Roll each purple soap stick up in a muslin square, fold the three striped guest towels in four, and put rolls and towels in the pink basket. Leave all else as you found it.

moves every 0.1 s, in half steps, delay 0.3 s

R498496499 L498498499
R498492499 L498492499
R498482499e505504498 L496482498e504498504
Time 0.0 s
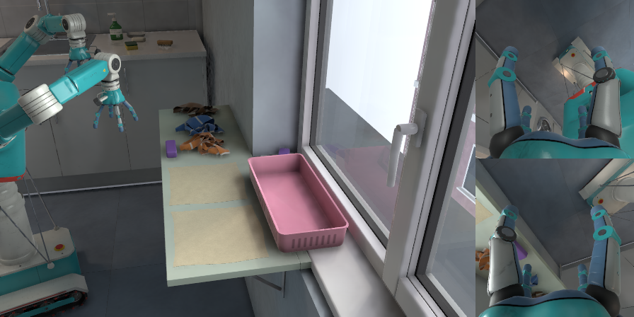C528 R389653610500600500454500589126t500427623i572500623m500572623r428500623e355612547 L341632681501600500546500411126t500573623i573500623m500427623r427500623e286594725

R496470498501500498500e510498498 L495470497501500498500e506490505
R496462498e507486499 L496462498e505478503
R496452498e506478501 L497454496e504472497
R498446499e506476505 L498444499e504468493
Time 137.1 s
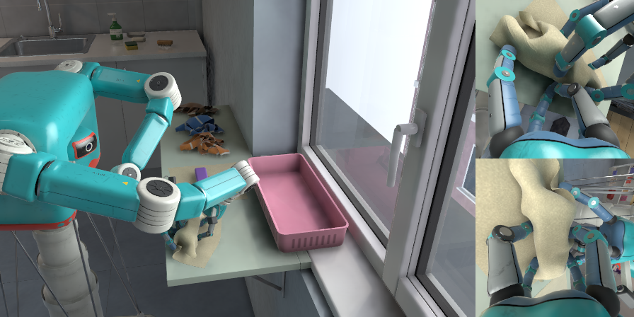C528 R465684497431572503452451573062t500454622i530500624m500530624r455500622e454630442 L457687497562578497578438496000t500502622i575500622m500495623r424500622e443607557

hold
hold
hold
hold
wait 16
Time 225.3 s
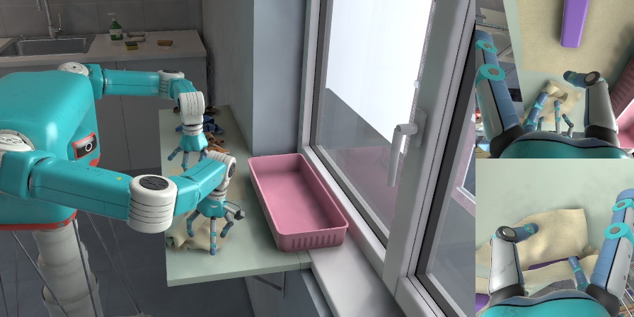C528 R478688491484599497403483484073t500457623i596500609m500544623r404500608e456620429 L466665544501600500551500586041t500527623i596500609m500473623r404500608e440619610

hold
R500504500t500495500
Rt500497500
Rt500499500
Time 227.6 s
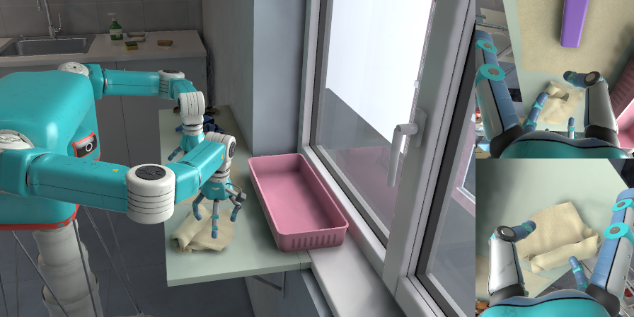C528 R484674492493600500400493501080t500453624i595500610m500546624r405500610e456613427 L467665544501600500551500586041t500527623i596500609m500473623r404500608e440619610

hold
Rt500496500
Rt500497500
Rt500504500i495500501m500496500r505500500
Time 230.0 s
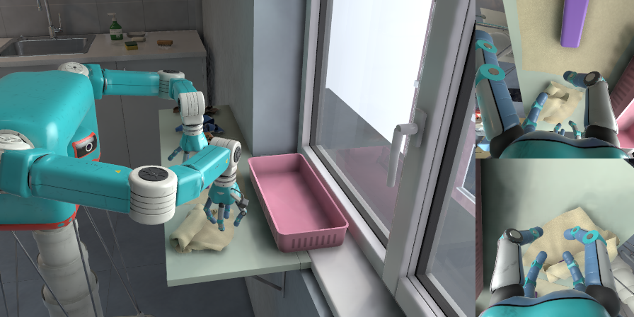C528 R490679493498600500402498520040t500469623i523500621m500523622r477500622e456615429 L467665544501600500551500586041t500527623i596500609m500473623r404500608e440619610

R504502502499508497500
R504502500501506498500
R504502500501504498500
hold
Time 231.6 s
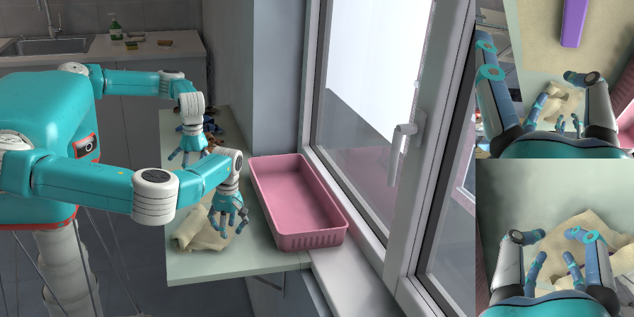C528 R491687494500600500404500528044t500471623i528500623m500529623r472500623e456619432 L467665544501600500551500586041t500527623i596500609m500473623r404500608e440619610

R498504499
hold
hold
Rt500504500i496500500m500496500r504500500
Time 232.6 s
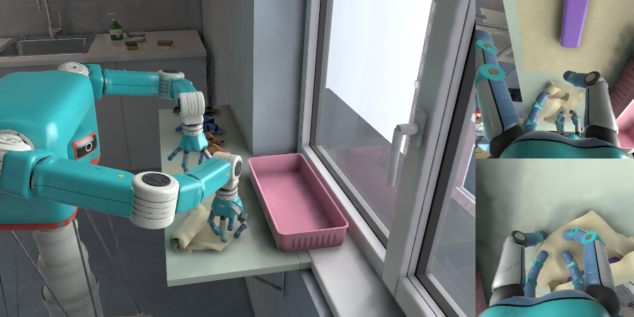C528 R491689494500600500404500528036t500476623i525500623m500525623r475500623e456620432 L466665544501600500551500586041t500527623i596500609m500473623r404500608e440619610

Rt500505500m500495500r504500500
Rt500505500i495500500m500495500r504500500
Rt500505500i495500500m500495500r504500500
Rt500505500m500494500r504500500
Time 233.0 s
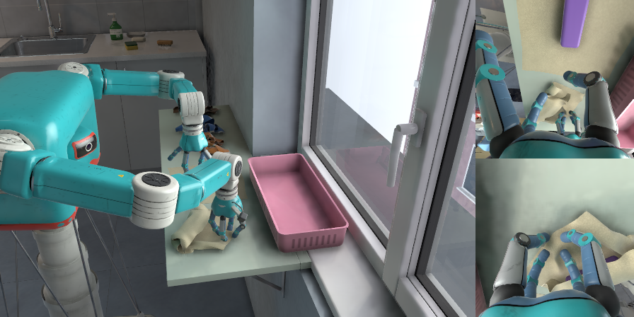C528 R491689494500600500404500528026t500482623i519500623m500521623r480500623e456620432 L466665544501600500551500586041t500527623i596500609m500473623r404500608e440619610

Rt500505500i495500500m500494500r505500500
Rt500505500i495500500m500494500r505500500
Rt500505500i495500500m500494500r505500500
R501502498t500506499i494500499m500493499r505500500
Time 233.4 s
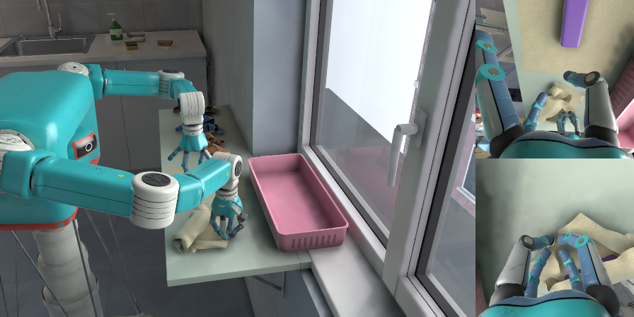C528 R491689494500600500404500528016t500487623i515500623m500516624r483500623e456620432 L466665544501600500551500586041t500527623i596500609m500473623r404500608e440619610

Rt500507499i493500499m500494499r506500500
Rt500503499i492500499m500498499r506500500
Rt500503498i497500498r507500499
Ri498500498m500500499r509500498
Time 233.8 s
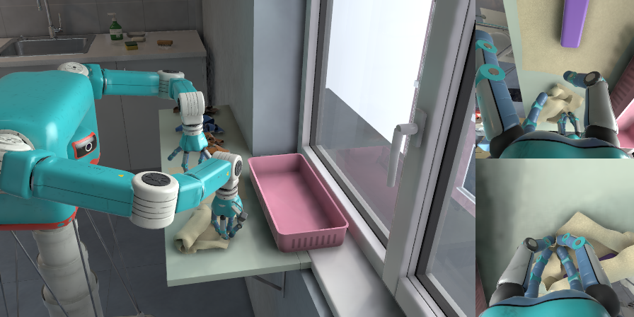C528 R491689494500600500404500528011t500489625i513500624m500513625r487500624e456620432 L466665544501600500551500586041t500527623i596500609m500473623r404500608e440619610

Rt500510495i488500494m500491496r511500494
Rt500518490i476500486m500479488r521500486
Rt500525484i467500476m500471479r531500476
Rt500525483i466500474m500473478r532500474
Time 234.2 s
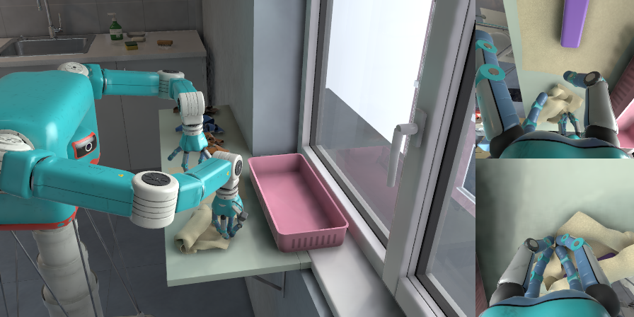C528 R492689494500600500404500528008t500490624i513500624m500511623r490500625e456620432 L466665544501600500551500586041t500527623i596500609m500473623r404500608e440619610

hold
hold
hold
hold
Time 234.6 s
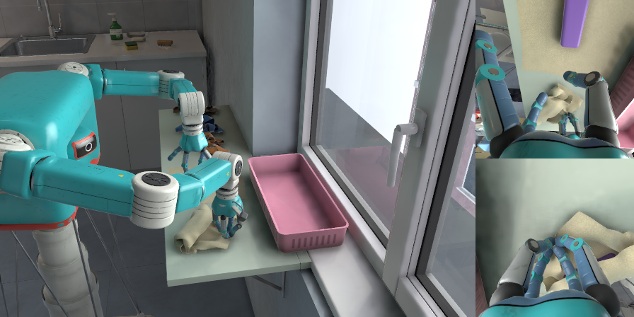C528 R492689494500600500404500528000t500492624i510500624m500506621r490500624e456620432 L466665544501600500551500586041t500527623i596500609m500473623r404500608e440619610

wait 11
R500498500
R503494499
R506488501
R509480504t500524483
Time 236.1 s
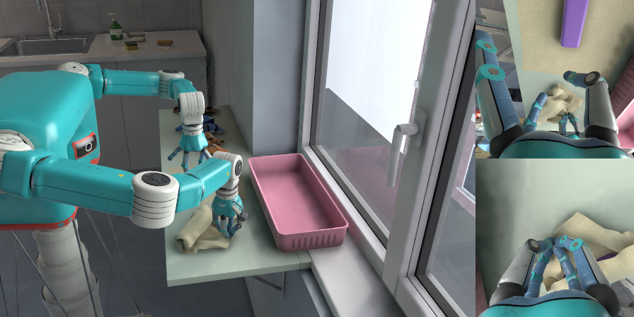C528 R492689494500600500404500528000t500492624i508500623m500505621r490500624e456620432 L466665544501600500551500586041t500527623i596500609m500473623r404500608e440619610

R508478506
R509478504i471500476
R508482502
R504488502
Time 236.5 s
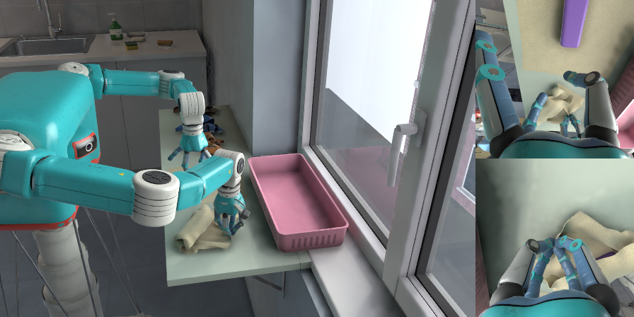C528 R493686494500600500404500528000t500493624i507500623m500505621r490500623e457619434 L466665543500600500551500586041t500527623i596500609m500473623r404500608e440619610

R502492501
hold
hold
hold
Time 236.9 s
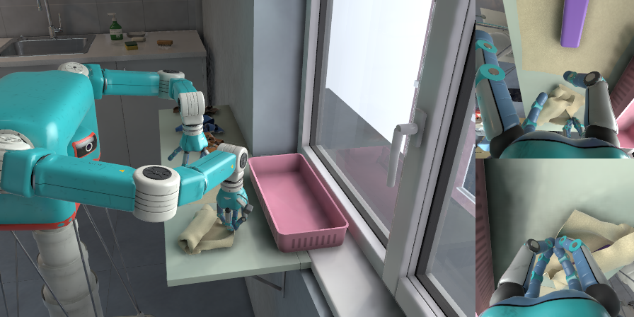C528 R495684495500600500404500528000t500493624i507500623m500505621r490500623e457618434 L467665544501600500551500586041t500527623i596500609m500473623r404500608e440619610

R504496502
R507492504
R513490506
R517488506
R517486506
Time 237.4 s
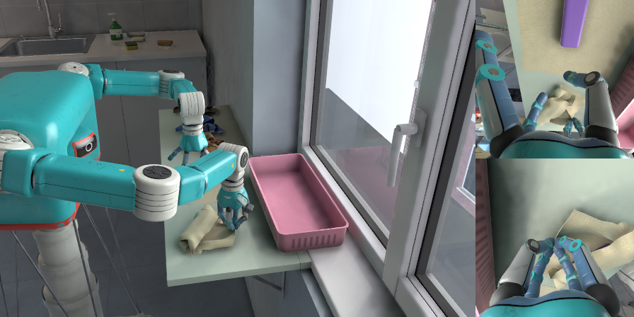C528 R496683495500600500404500528000t500493624i507500623m500505621r490500623e457617435 L466665543501600500551500586041t500527623i596500609m500473623r404500608e440619610

R513486506
R508486506499498497500
R503484504499498493500
R495482502498498490500
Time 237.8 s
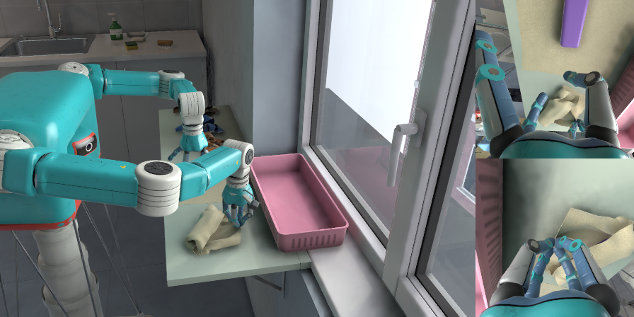C528 R499681497500600500404500528000t500493624i507500623m500505621r490500623e457616439 L467665544501600500551500586041t500527623i596500609m500473623r404500608e440619610

R490480502498496490500
R490482502497496492500
R493486501498498495500
R496492500
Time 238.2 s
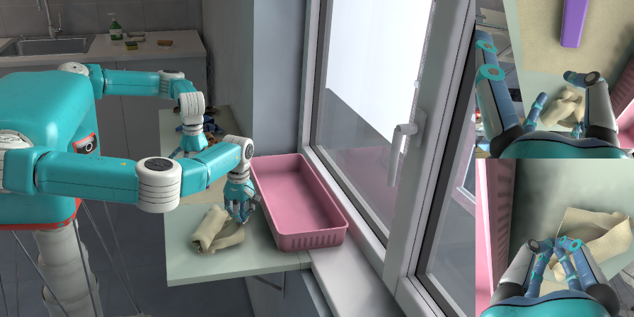C528 R500678497505600499404505526000t500493624i507500623m500505621r490500623e458614438 L467665543500600500551500586041t500527623i596500609m500473623r404500608e440619610

hold
hold
hold
R493492501499500497500 L498496504
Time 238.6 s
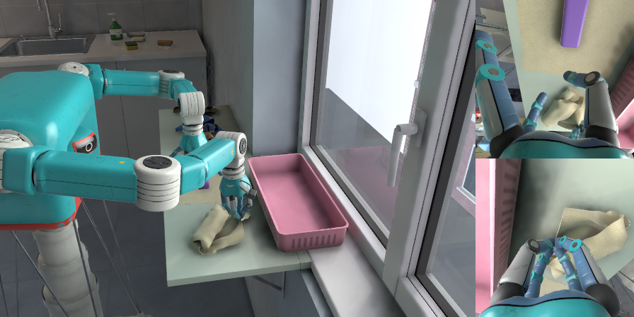C528 R499676498509600498404509525000t500493624i507500623m500505621r490500623e458613437 L467665544500600500551500586041t500527623i596500609m500473623r404500608e440619610

R487486503496502494500 L501496507
R484480505496504491500 L501494512
R481478506496504491500 L502494514
R477480506496504491500 L502494514
R474482507496502489500e502480501 L500494513
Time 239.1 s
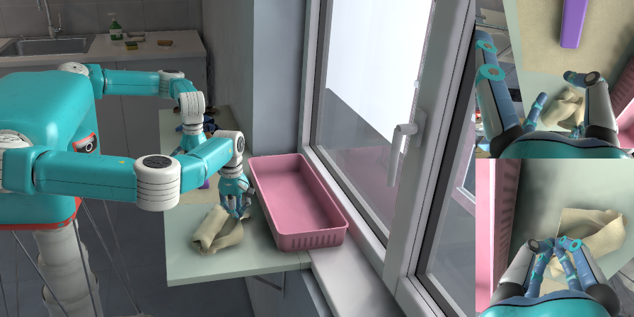C528 R497675498511599496404512526000t500493624i507500623m500505621r490500623e458612436 L467664545500600500551500586041t500527623i596500609m500473623r404500608e440619612

R474486507495502488500 L499494511
R473486509496500491500 L500494509
R470490510496500491500 L500496509
R470488510496500489500 L500496509
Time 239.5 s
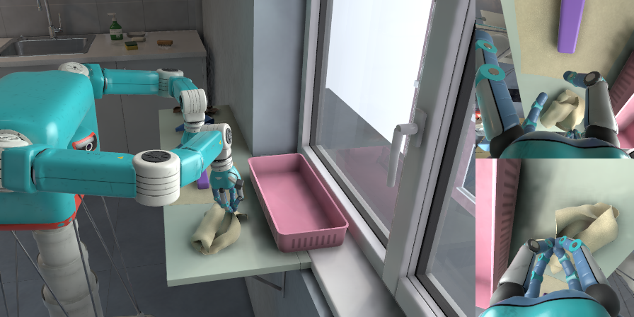C528 R493671500519598493406520527000t500493624i507500623m500505621r490500623e458608436 L467664548500600500551500586041t500527623i596500609m500473623r404500608e439618614

R470490510496500489500 L500494509
R470494510494500490500 L501494512
R470498510495500488500 L501494512
R470500510496500487500 L501494512
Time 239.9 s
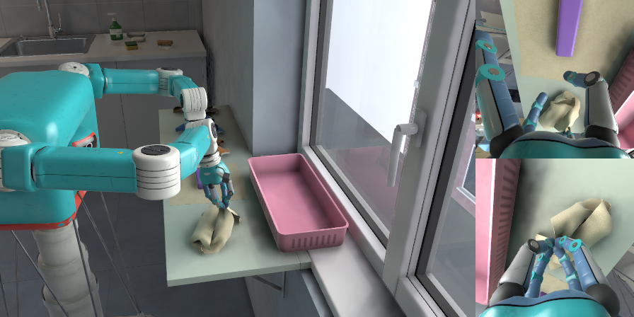C528 R487669502526596490408528527000t500493624i507500623m500505621r490500623e458606437 L468663550501600500551500586041t500527623i596500609m500473623r404500608e438618616

R470502510496500487500 L499494511
R471504508494500486500 L499496511
R473508509494500486500 L500496509
R474512507495500488500 L500496504
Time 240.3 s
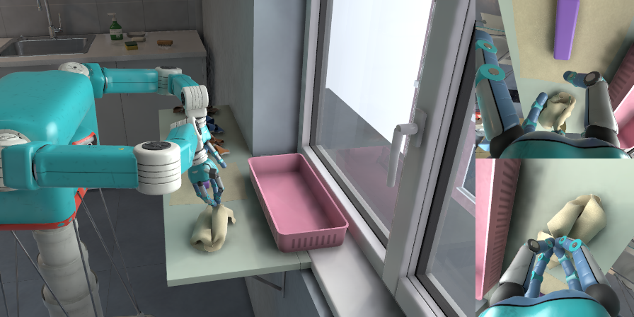C528 R481669504535593486411538525000t500493624i507500623m500505621r490500623e458606441 L468662552501600500551500586041t500527623i596500609m500473623r404500608e437617617

R475514505496500489500
R477516506496500489500
R479518507495500488500
R481520506496500489500
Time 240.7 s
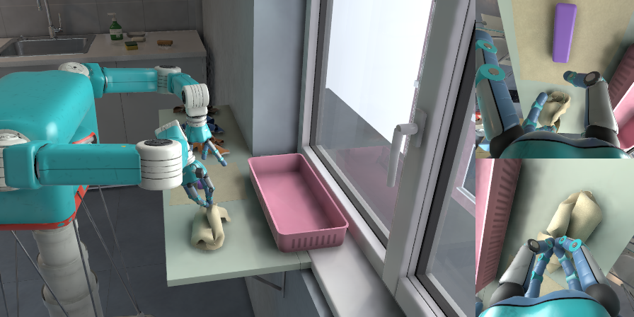C528 R476672506544588482415547524000t500493624i507500623m500505621r490500623e458607446 L469662554500600500551500586041t500527623i596500609m500473623r404500608e437617618

R482520504497500492500
R485520504497500492500
R487518504496500494500 L497496501
R490512502497500496500
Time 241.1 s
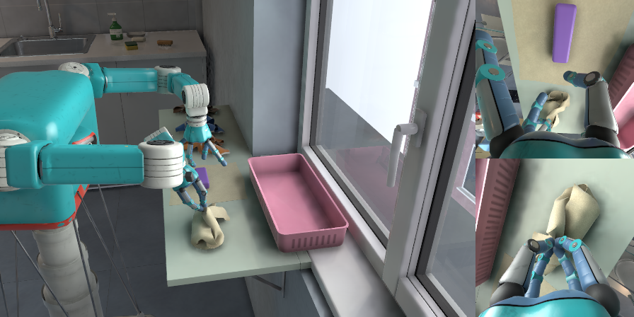C528 R472677507551584479419555522000t500493624i507500623m500505621r490500623e458610451 L469662554500600500551500586041t500527623i596500609m500473623r404500608e437617618

R495504502499500497500
hold
hold
hold
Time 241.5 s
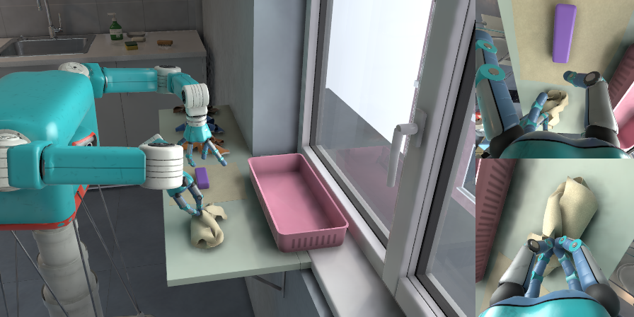C528 R469680508554581478421558521000t500493624i507500623m500505621r490500623e457613453 L469662554500600500551500586041t500527623i596500609m500473623r404500608e437617618

hold
R498498499
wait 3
R498496499
R496496496503500499500
R493494492
R489492486505498498500
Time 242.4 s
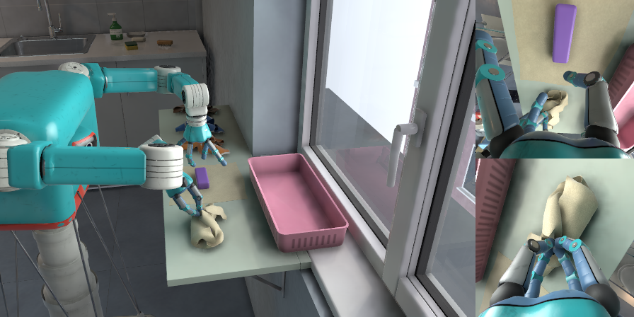C528 R469680508554581478422558521000t500493624i507500623m500505621r490500623e457613453 L469662554500600500551500586041t500527623i596500609m500473623r404500608e437617618

R488490483508496497500
R487490482508498497500
R487490482505498498500
R487490482505498498500
